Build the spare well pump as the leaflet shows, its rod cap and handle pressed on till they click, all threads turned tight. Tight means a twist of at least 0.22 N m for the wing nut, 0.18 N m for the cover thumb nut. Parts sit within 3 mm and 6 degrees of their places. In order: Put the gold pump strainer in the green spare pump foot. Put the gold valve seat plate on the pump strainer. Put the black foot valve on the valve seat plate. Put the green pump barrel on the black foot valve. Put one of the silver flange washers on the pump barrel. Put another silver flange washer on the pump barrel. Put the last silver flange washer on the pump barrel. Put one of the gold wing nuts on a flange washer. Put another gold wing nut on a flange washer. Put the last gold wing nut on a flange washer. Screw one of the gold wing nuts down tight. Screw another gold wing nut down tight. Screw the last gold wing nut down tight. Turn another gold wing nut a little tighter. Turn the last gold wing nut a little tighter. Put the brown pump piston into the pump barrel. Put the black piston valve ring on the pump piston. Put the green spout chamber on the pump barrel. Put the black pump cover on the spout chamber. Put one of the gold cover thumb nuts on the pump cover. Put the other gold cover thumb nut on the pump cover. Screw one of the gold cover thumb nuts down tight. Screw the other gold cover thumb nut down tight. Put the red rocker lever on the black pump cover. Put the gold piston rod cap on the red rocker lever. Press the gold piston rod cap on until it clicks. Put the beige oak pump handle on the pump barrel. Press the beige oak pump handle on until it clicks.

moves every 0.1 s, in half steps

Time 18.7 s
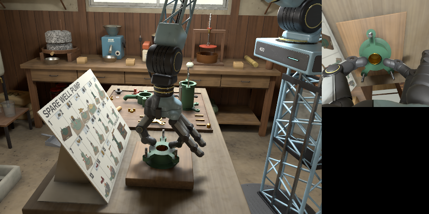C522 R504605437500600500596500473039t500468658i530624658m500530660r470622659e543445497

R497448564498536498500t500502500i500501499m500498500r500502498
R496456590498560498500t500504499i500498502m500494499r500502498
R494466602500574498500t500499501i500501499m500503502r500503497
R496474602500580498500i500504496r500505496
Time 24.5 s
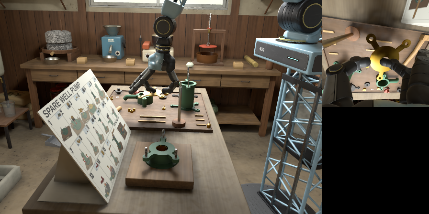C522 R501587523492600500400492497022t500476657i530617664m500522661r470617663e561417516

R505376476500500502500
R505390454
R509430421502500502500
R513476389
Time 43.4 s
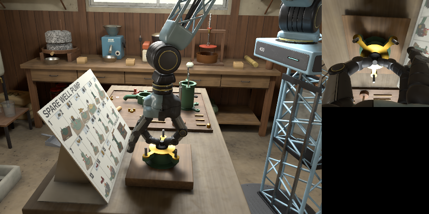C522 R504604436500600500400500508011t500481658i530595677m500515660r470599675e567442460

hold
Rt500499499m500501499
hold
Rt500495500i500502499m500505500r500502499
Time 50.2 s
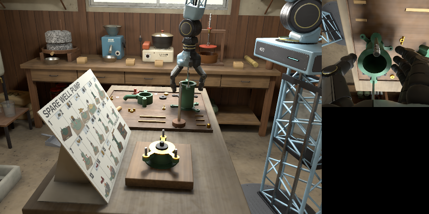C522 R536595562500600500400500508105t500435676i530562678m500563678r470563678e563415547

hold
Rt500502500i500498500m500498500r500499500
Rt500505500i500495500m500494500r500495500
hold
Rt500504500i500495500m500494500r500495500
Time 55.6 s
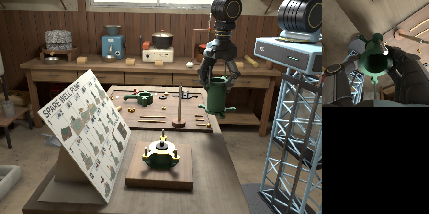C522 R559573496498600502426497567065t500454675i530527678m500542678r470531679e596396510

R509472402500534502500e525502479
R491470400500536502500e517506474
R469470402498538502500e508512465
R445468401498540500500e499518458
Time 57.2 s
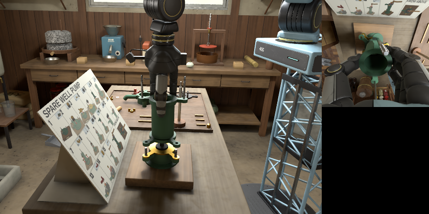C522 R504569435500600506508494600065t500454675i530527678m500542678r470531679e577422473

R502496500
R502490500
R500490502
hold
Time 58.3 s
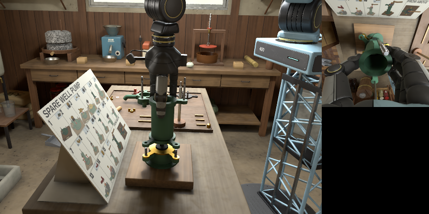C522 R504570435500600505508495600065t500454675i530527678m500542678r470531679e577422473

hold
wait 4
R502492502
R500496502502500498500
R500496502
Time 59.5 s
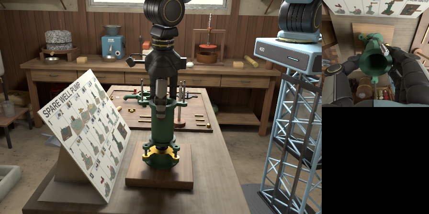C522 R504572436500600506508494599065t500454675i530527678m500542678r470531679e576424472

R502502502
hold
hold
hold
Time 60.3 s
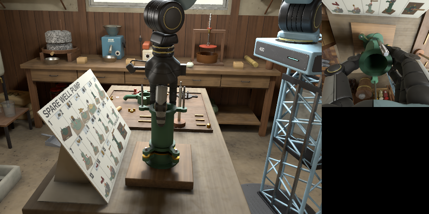C522 R504577436500600507508493599065t500454675i530527678m500542678r470531679e575426471

R502500500
R502498500
R502494502
R502492502
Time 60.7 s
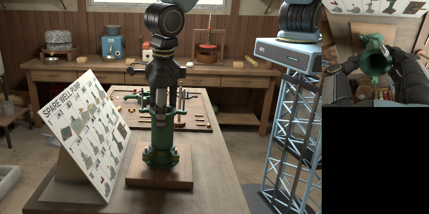C522 R504578436500600506508494599065t500455675i530527678m500542678r470531679e574427470

hold
hold
R500498500t500521496i500488496m500486498r500485496
Rt500507499i500496499m500495499r500495499
Rt500499500i500501500m500501500r500501500
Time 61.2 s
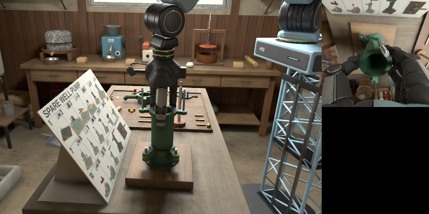C522 R504578436500600506508494599066t500454675i530528678m500543679r470532679e574427470

hold
Rt500499500
Ri500501500m500501500r500500499
Rt500498500i500503500m500503500r500502500
Rt500493500i500509499m500507499r500508499
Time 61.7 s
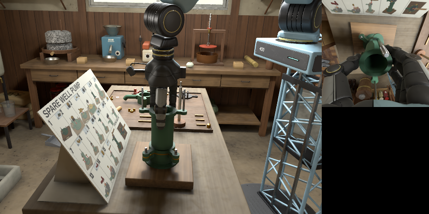C522 R504578436500600506508494600071t500452675i530530679m500546679r470535679e574427470

R502500502t500488500i500517499m500509499r500515498
Rt500487501i500521500m500510500r500518499
Rt500489501i500520500m500510500r500516500
Rt500492500i500514500m500508500r500511500
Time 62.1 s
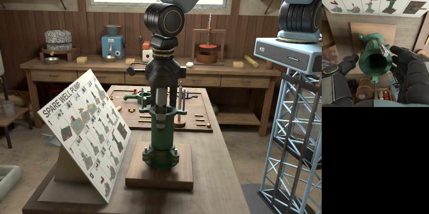C522 R504578436501600506508494600092t500440676i530548678m500555678r470550678e574427470

Rt500496500m500504500
Rt500499500i500503500m500501500
R500496500t500501500m500499500
R500482500t500502500m500498500
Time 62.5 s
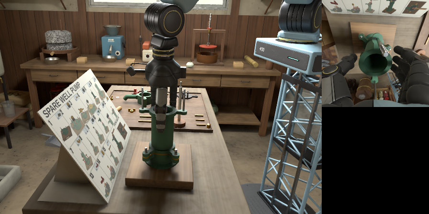C522 R504578436501600506508494599102t500436676i530558678m500561678r470558678e574427470

R500466500t500502500
R500450500t500503500
R500444500
R500462500
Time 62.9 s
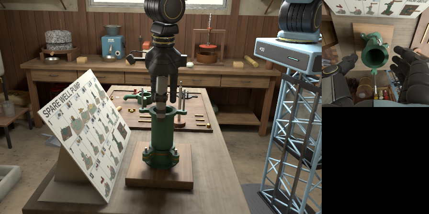C522 R504569436500600506508494600098t500438676i530558678m500559678r470558678e578422473

hold
hold
hold
hold
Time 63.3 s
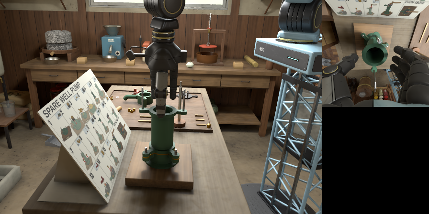C522 R504567436501600506508494599097t500439676i530558678m500559678r470558678e578421473

hold
hold
R500502500
hold
hold
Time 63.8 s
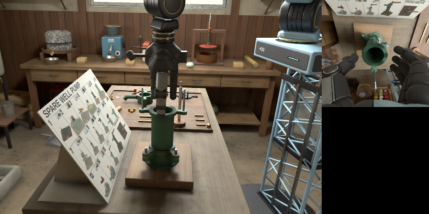C522 R504567436501600506508494599097t500439676i530558678m500559678r470558678e578421473

hold
Rt500499501i500504500m500501501r500504500
Rt500491503i500521500m500509502r500515500
Rt500483503i500538495m500520501r500541494
Rt500475500i500552484m500525499r500551487
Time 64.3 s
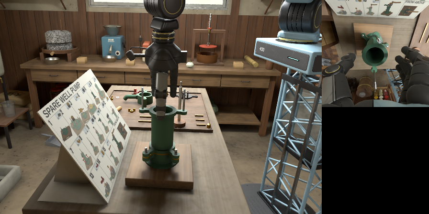C522 R504567436501600506508494599124t500427679i530588676m500574680r470588676e578421473

Rt500477498i500543481m500521498r500544482
Rt500484497i500526485r500526484
Ri500511491r500513490
Rt500497499
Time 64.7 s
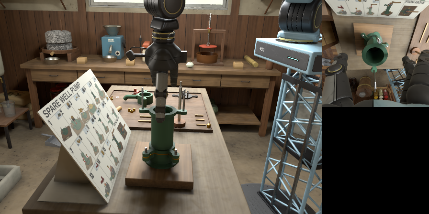C522 R504567436501600506508494599152t500408676i530622659m500590678r470623659e578421473

Ri500504497
R500482502t500504500i500504496m500496500
R500452502t500507500i500503497m500493500
R497420508500492500500t500510500m500491500
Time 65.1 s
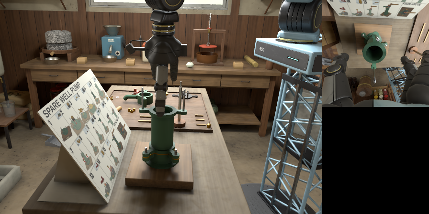C522 R504560436500600506507494600148t500413676i530624657m500584678r470624658e580419474

R490398517500480500500t500510500m500490500
R477402544500470500500t500510500m500490500
R461426578500462500500t500508500m500490500
R450462601498454498500t500507500m500490500
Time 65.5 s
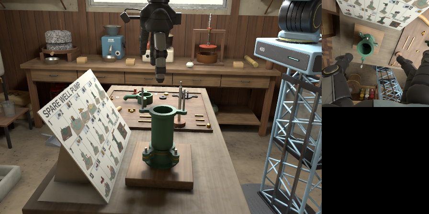C522 R498542448498600506482494598124t500424677i530624657m500571678r470624658e584410486

R445498612498450498500t500506500m500489500e465492573
R445522614498448500500t500506499m500489499
R445530614498446500500t500507499m500489500
R445532614500442500500t500508499m500489500
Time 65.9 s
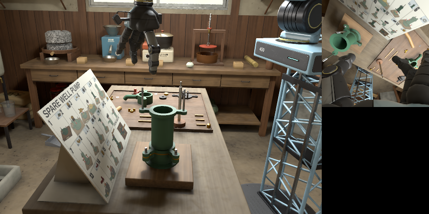C522 R486546473497600504444495583103t500432676i530624657m500558678r470624658e576409501

R445534614500440500500t500508500m500489500
R445532612498440498500t500509500m500489497
R447530611498438498500t500509500m500489492
R445530610498438500500t500510500m500489488
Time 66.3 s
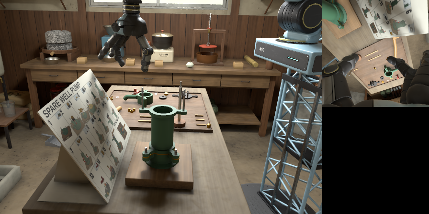C522 R474554498497600501412497548078t500441676i530624657m500542672r470624658e565413516

R445530612500436500500t500509500m500490486
R445532614500436500500t500509499m500490490
R445534614498436500500t500510495m500490495e453540593
R445532614498436500500t500511489m500490498e457546596
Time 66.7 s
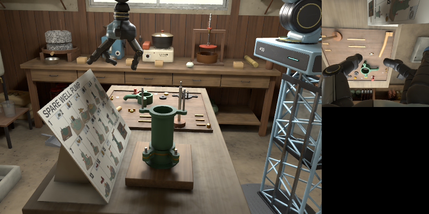C522 R462561522498600500400498501053t500453673i530624657m500529661r470624658e555421535

R445532614500436500500t500511485m500494499e459550590
R445534610500438500500t500510487m500496500
R445540608500440500500t500509492m500498500
R448552605502442500500t500508497
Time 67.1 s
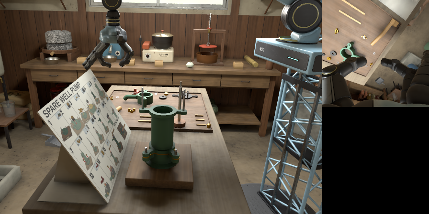C522 R450569547499600499411499455034t500467658i530624657m500524660r470624658e546434554

R455570595502444500500t500506500
R463592574502446500500t500505500
R474612551500450500500
R485622528500454502500t500505499i500497502m500495498r500499501
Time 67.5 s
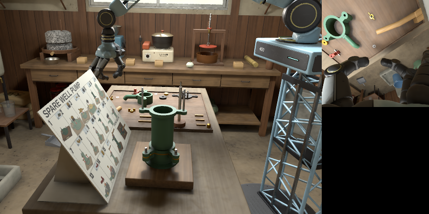C522 R443590562501600499435500424028t500472658i530624657m500524660r470624658e537453567

R495622511502458502500t500502500i500501500m500499500r500501499
R500610500502468502500t500501500i500500501m500497499r500500499
R501588494502480502500i500502499m500502501r500501499
R502560496502490502500r500503497e487538505
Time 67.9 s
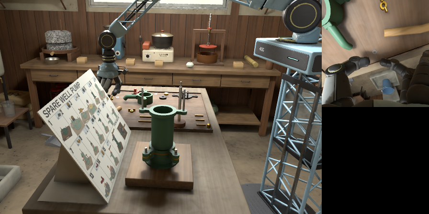C522 R442612563501600500453500412025t500474658i530625657m500522660r470621660e531469570

R502530498r500503497
R502510500r500504496
R500502498
R500500498500498500500
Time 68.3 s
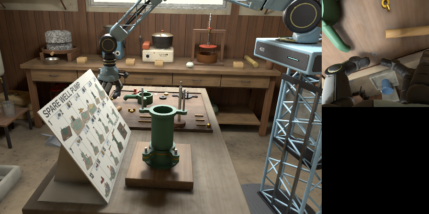C522 R442615563500600500453500412026t500474658i530625657m500523660r470621660e530472571

hold
R500500500
hold
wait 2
R502516500
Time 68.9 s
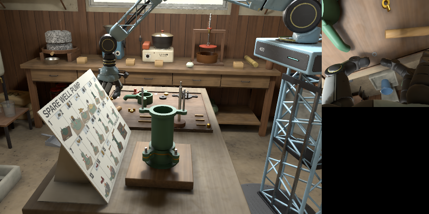C522 R442615563500600500454500411026t500474658i530625657m500523660r470622660e530472571

R502530500
R502534500
R502526500
R502522500
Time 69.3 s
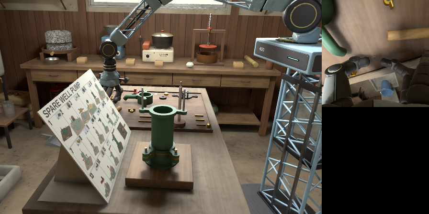C522 R443621563500600500454500411026t500474658i530625657m500523660r470622660e529476571

R500516500
R500510500
hold
Rt500500501m500501501
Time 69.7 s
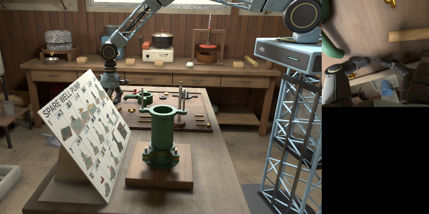C522 R442623563500600500454500411025t500474657i530625657m500523659r470622660e529478571

hold
hold
R500504500
R500502500t500500501m500501501
hold
Rm500502502
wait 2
Rt500503500m500497500r500503497
Rt500505500m500495500
hold
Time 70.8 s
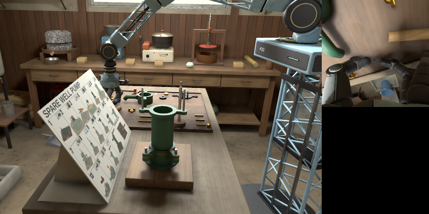C522 R442623563500600500454500411021t500476658i530625657m500521660r470621660e529478571

Rt500504500m500495500
Rt500503500m500495500
Rt500503500
Rt500503500m500496500
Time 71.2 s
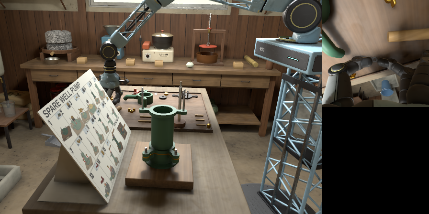C522 R442623563500600500454500411012t500480658i530625657m500515660r470621661e529478571

Rt500504500m500496500
Rt500504500m500496500
Rt500500499m500499500
Rt500501499i500498502m500496498r500502499
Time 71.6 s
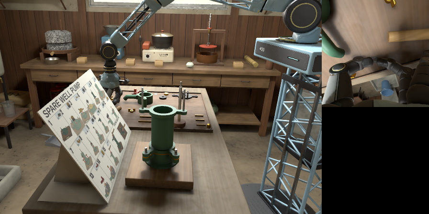C522 R442623563500600500454500411008t500482658i530625657m500513660r470621661e529478571

Rt500502498i500493506r500497502
R502500498t500503499i500491507m500495498r500494505
R502494500i500492507r500492506
R502488500i500492506r500492506
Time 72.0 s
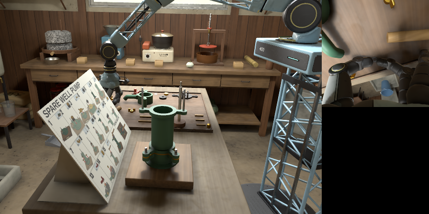C522 R442622563500600500454500411007t500482658i530618663m500513660r470616665e529477571

R500482500i500492506
R500480500i500493505r500494504
R500480500i500494504
R500482500
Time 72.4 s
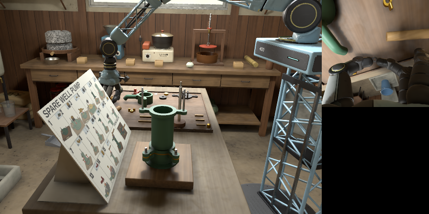C522 R443619563500600500454500411007t500482658i530610669m500512660r470609669e530474571

R500482500i500497502r500497502
R500486500
hold
hold
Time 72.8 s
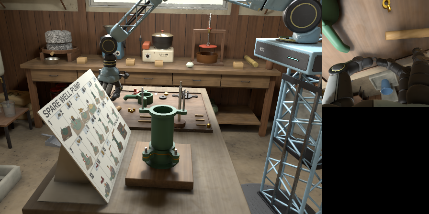C522 R442616563500600500454500411007t500482658i530606671m500512660r470605672e530472571

hold
hold
R500470500500496500500
R500438500500490502500
R500408498502480502500
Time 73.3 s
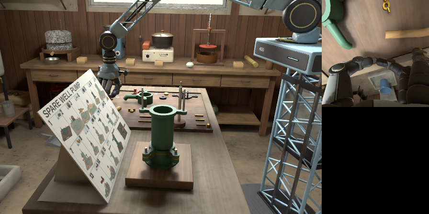C522 R442611563500600500456500410007t500482658i530606671m500512660r470605672e532468571

R502394496502472502500
R510388485500464504500
R519390472500460504500
R537410444502456504500
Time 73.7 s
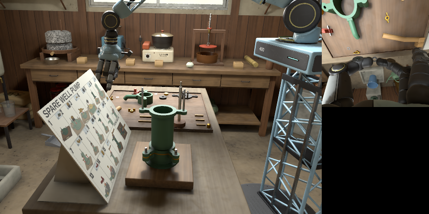C522 R445586560496600500482500402007t500482658i530606671m500512660r470605672e541450572

R550438417502452504500e541432493
R560472402500450504500
R564498401498450504500
R566512397498448504500
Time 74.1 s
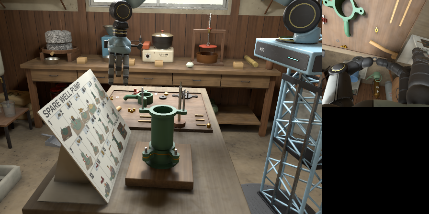C522 R457578540492600499519500402007t500482658i530606671m500512660r470605672e548438570

R566516397497446506500
R564516397495446506500
R566518399496446504500
R564518399496446504500
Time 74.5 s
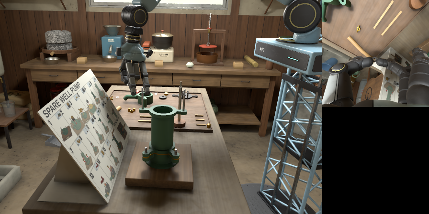C522 R471582517489599493557501418007t500482658i530606671m500512660r470605672e549434565

R564516399496446504500
R566516399494448503500e491508493
R566516399494450503500e487514492
R564518401494452501500e483516486
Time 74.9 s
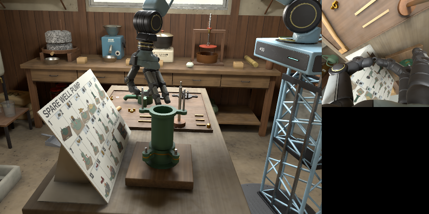C522 R485585495490599486585501447007t500482658i530606671m500512660r470605672e547435562

R564518399494454501500e478520477
R562518396494456501500
R562520398494460501500
R556524402494466499500
